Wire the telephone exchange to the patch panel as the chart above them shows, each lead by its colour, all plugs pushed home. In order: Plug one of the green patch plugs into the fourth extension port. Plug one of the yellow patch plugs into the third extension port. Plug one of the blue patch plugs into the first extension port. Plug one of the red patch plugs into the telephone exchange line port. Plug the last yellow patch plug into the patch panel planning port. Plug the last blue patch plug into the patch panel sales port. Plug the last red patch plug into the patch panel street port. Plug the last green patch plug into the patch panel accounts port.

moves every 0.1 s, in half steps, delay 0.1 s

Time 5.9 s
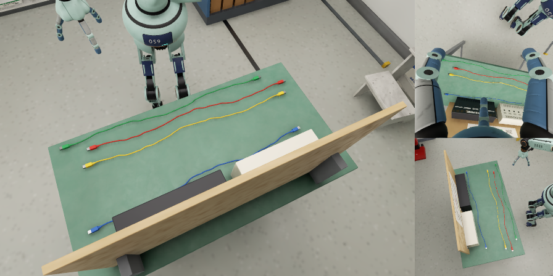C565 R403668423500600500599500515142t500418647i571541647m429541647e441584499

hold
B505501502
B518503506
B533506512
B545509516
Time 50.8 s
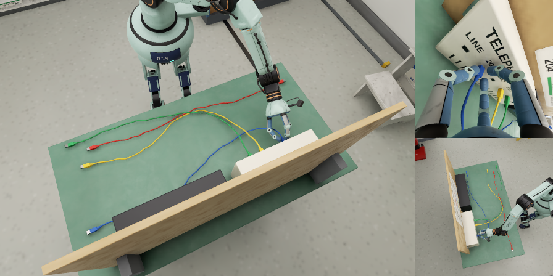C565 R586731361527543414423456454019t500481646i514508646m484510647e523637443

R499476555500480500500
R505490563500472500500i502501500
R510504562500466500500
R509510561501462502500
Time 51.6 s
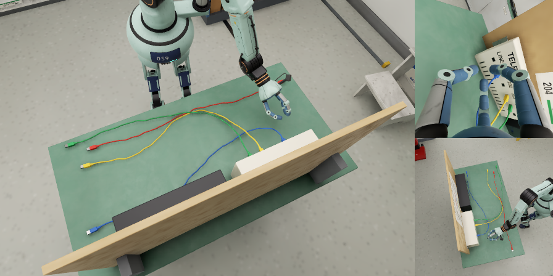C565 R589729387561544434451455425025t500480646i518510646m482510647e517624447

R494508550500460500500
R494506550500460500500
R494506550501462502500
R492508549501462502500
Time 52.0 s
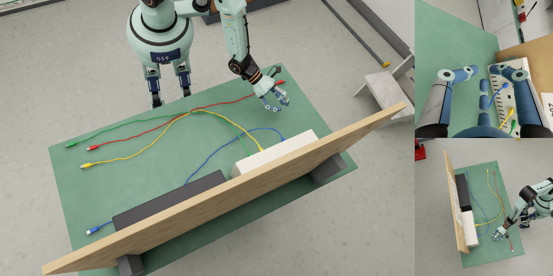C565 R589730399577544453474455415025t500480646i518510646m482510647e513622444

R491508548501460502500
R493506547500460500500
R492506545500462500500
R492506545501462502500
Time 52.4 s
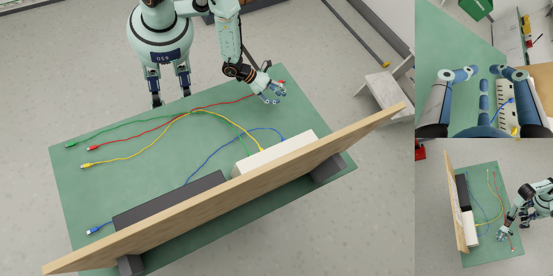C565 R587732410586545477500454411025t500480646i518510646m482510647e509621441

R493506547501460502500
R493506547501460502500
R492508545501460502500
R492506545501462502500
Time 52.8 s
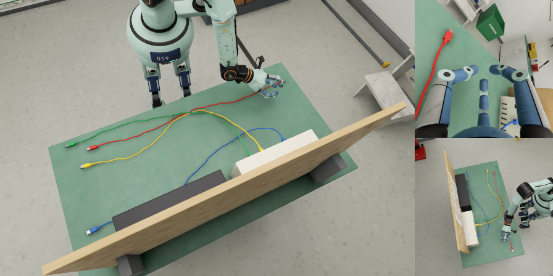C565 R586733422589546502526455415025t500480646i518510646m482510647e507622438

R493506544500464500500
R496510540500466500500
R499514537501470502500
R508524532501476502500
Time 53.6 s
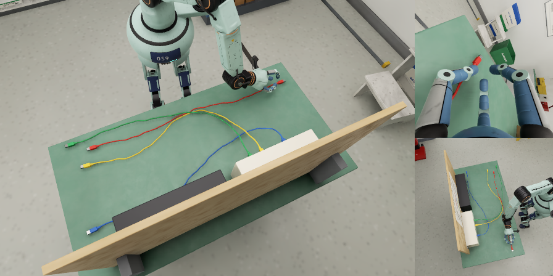C565 R588741437582547534555456429025t500480646i518510646m482510647e510630435

hold
hold
hold
R510506506
R523512513
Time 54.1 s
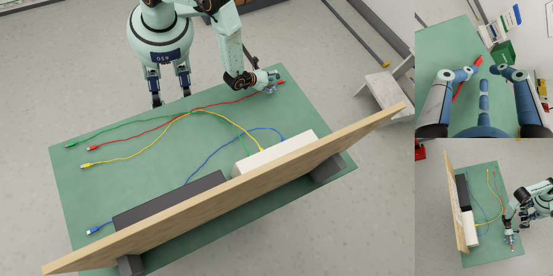C565 R588743437581547534555456430025t500480646i518510646m482510647e512632435

R529516517
R527516518
R523516515
R520518512
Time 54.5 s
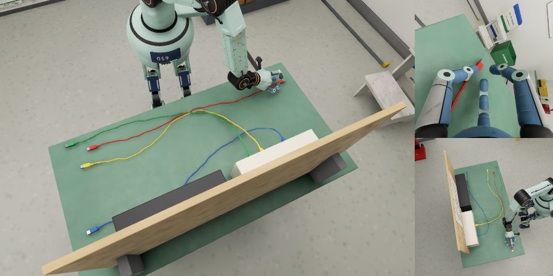C565 R594746441581547534556456430025t500480646i518510646m482510647e516635437

R513518507
R509516504
R506512504
R506510504
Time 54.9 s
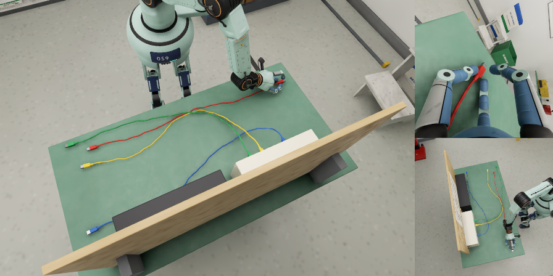C565 R597750442581547534555456429025t500480646i518510646m482510647e519639437

hold
hold
Rt500503501i496498500m503496500
hold
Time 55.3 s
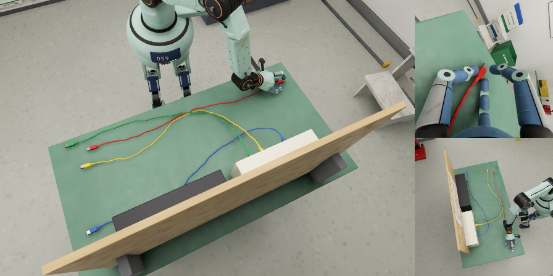C565 R598750443581547534555456430024t500481646i518510646m484511646e519640437

Rt500504500
Rt500505500i496498500m503497500
Rt500499500i496498500m499499500
Rt500499500i496498500
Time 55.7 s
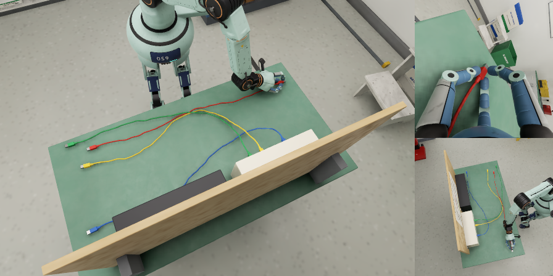C565 R598751443581547534555456430015t500485647i513508646m487510647e519640437

Ri496497500
Ri496497500
Ri496497500
Ri496498500
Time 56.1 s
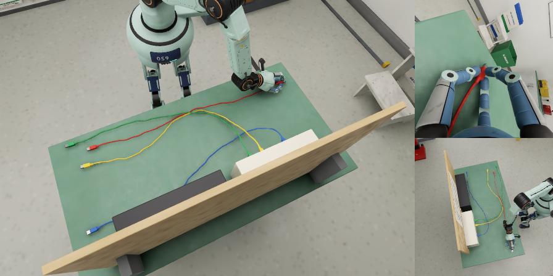C565 R598751443581547534555456430012t500484646i509505647m487510646e519640437

Ri496498500
Rt500502499i497499498m502497499
Rt500505498i494497496m506494497
hold
R500500500i498498498m505495497
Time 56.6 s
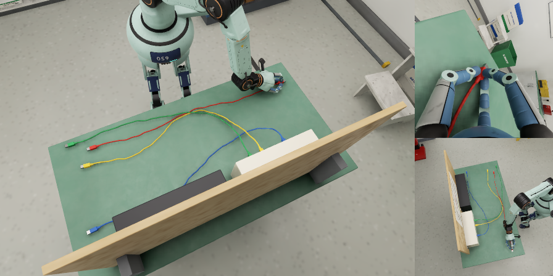C565 R598751443581547534555456430007t500485646i504502645m488509646e519640437

R500496500t500503499i499499499m503496498
R500490500
R500482500
R500476500t500504498
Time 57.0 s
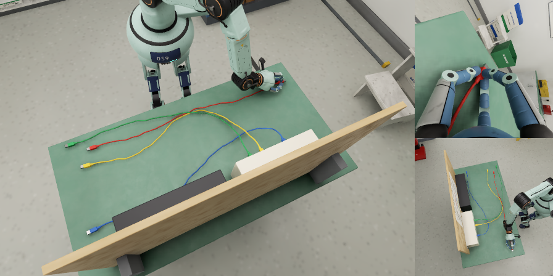C565 R598749443581547534555456429007t500485646i504502645m488509646e519639438

R500476500
R500480500
R500486500
hold
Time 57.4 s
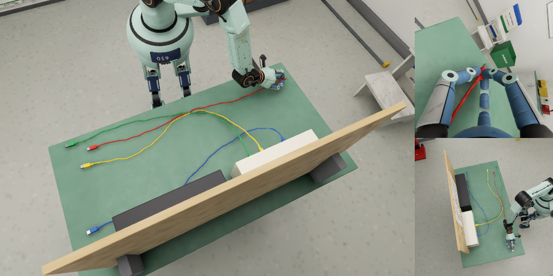C565 R598744443581547534555456430007t500485646i504502645m488509646e518635439

Ri499500500
hold
R502498499t500505498i498499499m505495497
R501480497t500509496i494496496m509493494
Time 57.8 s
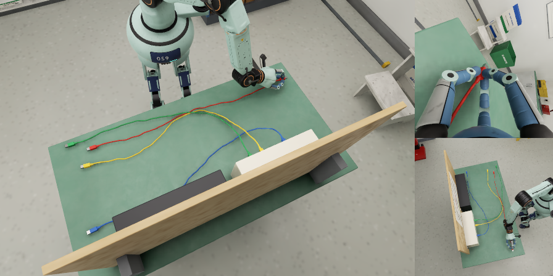C565 R598744443581547534555456430007t500485646i504502645m488509646e517634439

R502462495500502500500t500511495i491494494m513491493
R507448478500510500500t500511495m512491493
R512446462500518500500m512490493
R518450443500526500500
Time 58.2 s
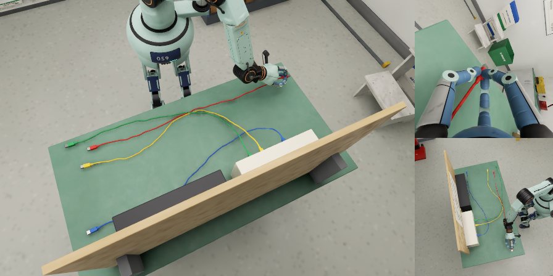C565 R599735439583547530552456427005t500486646i503501644m489509646e515629441

R521456428500532500500i492496495
R524460425500534500500
R524460425499534498500t500512493i490495493m513489491
R524460425499536498500t500514493i489493492m515488490
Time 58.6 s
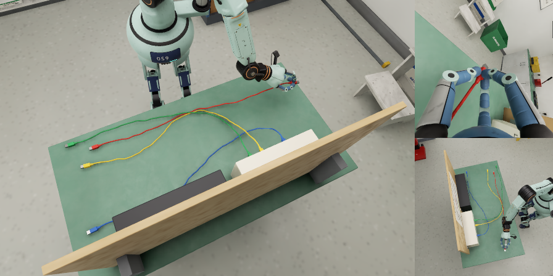C565 R603726423588547510533456417005t500486646i503502644m489509646e511622442

R522462425499536498500t500515492i487492491m517486488
R518466430500536500500
R514474436500536500500
R510482441497538499500t500515492i488493491
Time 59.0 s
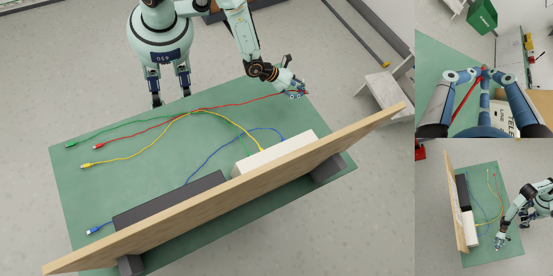C565 R607718406588546487510456411004t500486646i502501644m489509646e510619444

R506488445497538499500
R502494452499536498500
R498500456500536500500
R491510462498536501500
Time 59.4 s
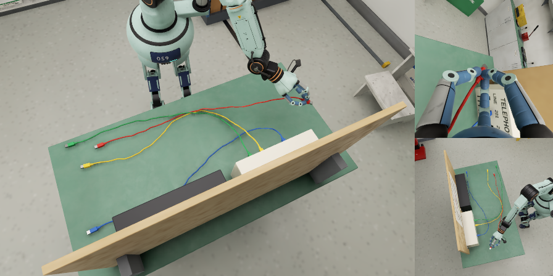C565 R607716394581545463485456412004t500486646i502501644m489509646e511618446

R485516467497536499500
R482524473499536498500
R476530476500538500500
R474534480498538501500
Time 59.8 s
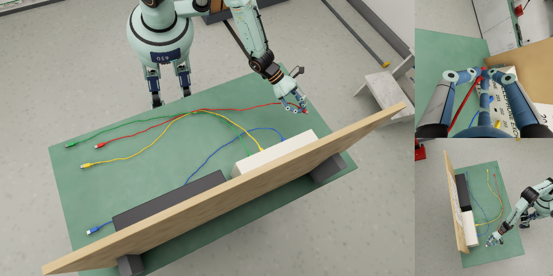C565 R603719387569545443462456419004t500486646i502501644m489509646e515621448

R471538483498536501500
R472538485498534501500
R475538486500534500500
R477534485500530500500i489494492m516485487
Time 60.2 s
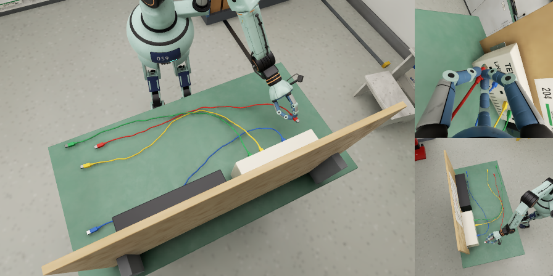C565 R597727382552545427442456432004t500486646i502501644m489509646e520626449

R482528482498526501500
R495522473498520501500t500513493i492495495m514487490
R507518465500512500500t500511494i495497497m511488492
R510512468500506500500
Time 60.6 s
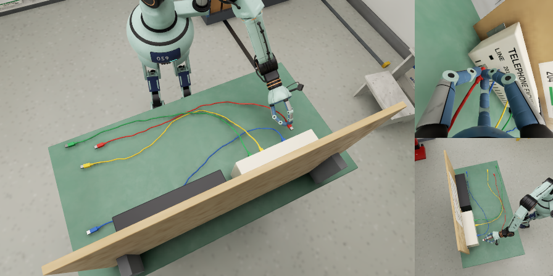C565 R594733377539544419431456443004t500486646i503501644m489508645e524632449

R509504478
R505500488
hold
hold
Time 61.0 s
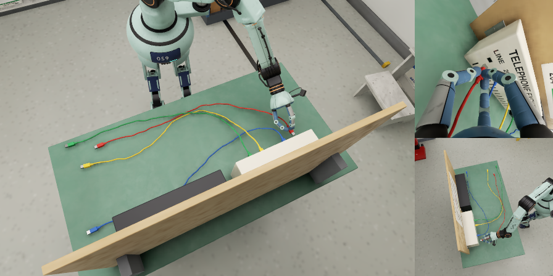C565 R595734373537544418430456444005t500486646i503501645m489508646e525636447

hold
R505500488499504498500
R511498478498506496500
R511500478498504496500
R508498485
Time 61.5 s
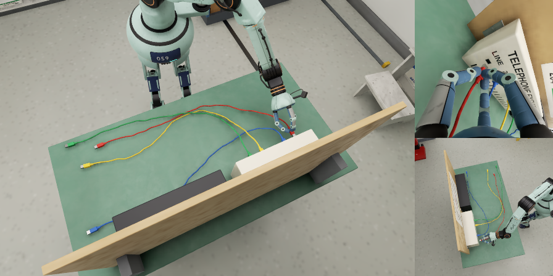C565 R596734370536543417428456446005t500486646i503501645m489508646e526638447

R503500489
R503500492
R504500491t500512494i495498497m510487492
R506500490
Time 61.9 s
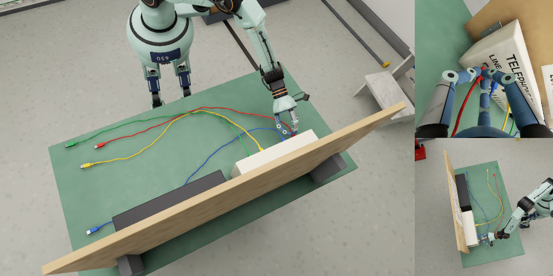C565 R598734367536543417428457447005t500486646i503501645m489508646e526640446

Rt500513493i494497496m511487491
Rt500514492i492496495m514486489
Rt500516491i491495494m516485488
Ri490494493m517484487
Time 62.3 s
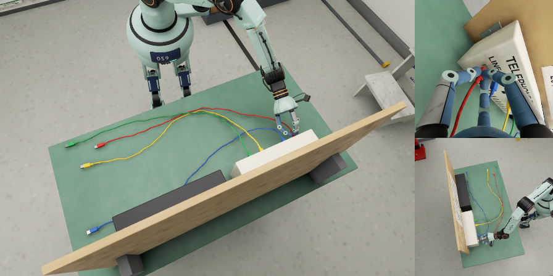C565 R598734367536543417428457446004t500486646i502501644m488508645e526641446

R502500495t500519490i487493491m520483485
R503500489t500521487i484491488m523481481
R508502485t500522487i483491488
R509504482
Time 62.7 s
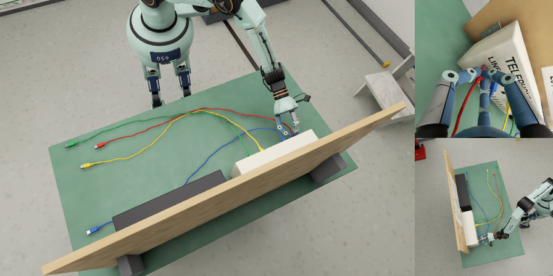C565 R598733366536543417428456446004t500486645i502501644m489508645e526641445

R510504479i484491488m524481480
R509506482
hold
R502504495t500520489i480488482m525485482
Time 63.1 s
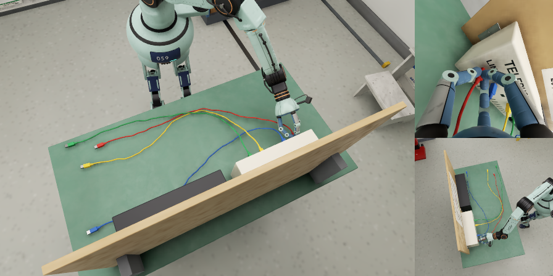C565 R599733364536543417428457446003t500487645i502501644m489508645e526642445

R500502500
R498502501
R498502501
hold
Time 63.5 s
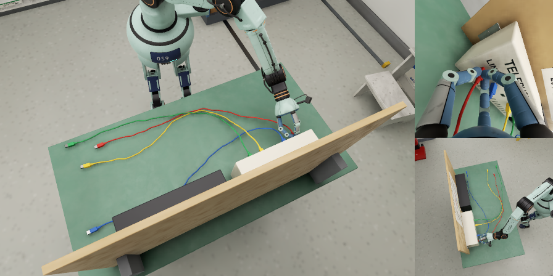C565 R599733364536542417428457447003t500487645i502501644m489509645e526641445

Rm523483482
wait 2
Rt500510495i489494492m513491493
Rt500501500i499500500m501500500
Rt500498500i502501500m498501500
Rt500496500i504502500m497502500
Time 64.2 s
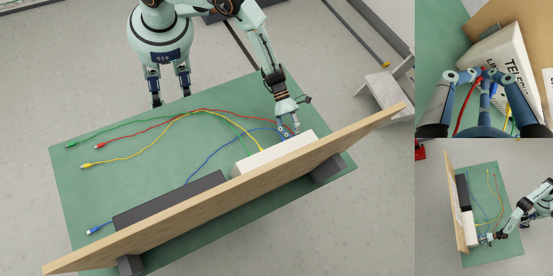C565 R599734365536542417428457446005t500486646i502501644m489509646e526642445

Rm497501499
hold
Ri507504501m500499500
Ri509505502m499499501
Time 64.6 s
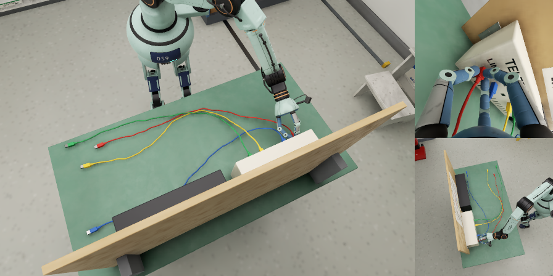C565 R599734364536543417428457446012t500482646i506503644m486511645e526642445

R497490508t500499501i509505502m499499501
R493474517
R478464518500502500500t500498501i504503501m498500501
R455466509500504500500t500498500m498500500
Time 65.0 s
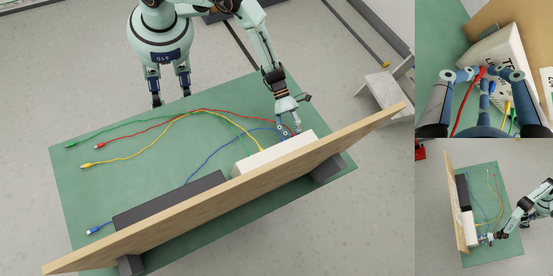C565 R598731366536542417428457446020t500481647i515508646m484510646e525638446

R434474494501506502500i502501500
R415486479501508502500
R405494468500510500500
R401494465502512499500
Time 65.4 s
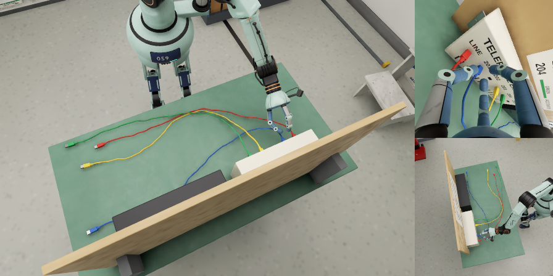C565 R584725366533543416426456449024t500479647i517510646m483510646e519629445

R402494467503512501500
R402496467501510502500
R401496465501510502500
R403494465500512500500
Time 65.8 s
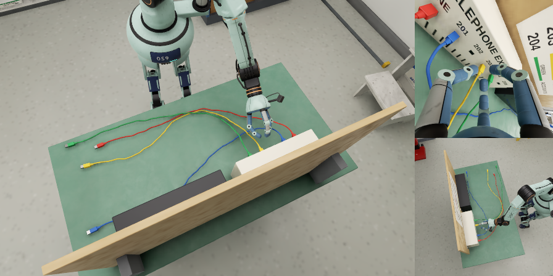C565 R562724359526544414422457455025t500479647i518510646m483510646e510622441

R403494465500512500500
R404496466501510502500
R405496464501510502500
R404498462500512500500
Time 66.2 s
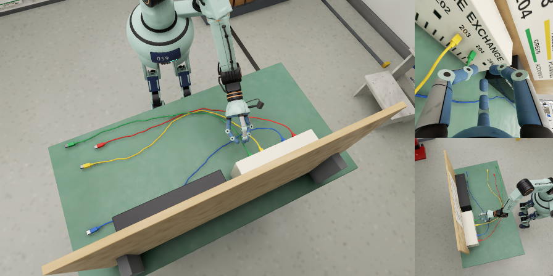C565 R540723352519544412419457461025t500479647i518510646m483510646e500618436

R404500462500512500500
R406500461501510502500
R405502459501510502500
R408504457500512500500
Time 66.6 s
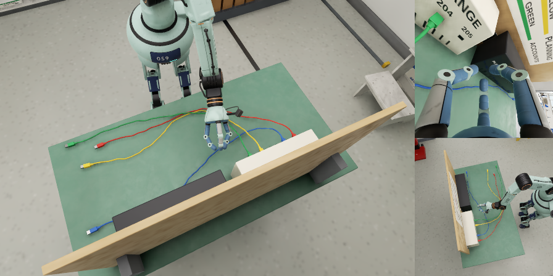C565 R518723344512545411416456467025t500479647i518510646m483510646e490616432

R408506457500512500500
R410506456501510502500
R409506455501510502500
R408508453500510500500
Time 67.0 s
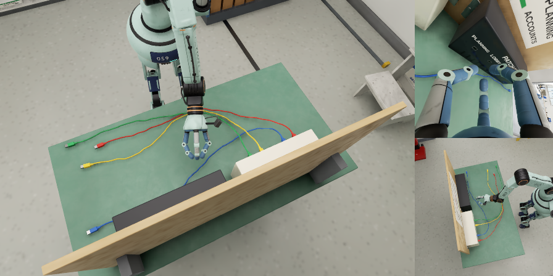C565 R497724335505545411414456473025t500479647i518510646m483510646e480617427

R410508452500510500500
R410510452503510501500
R411510449501512502500
R413510448500512500500
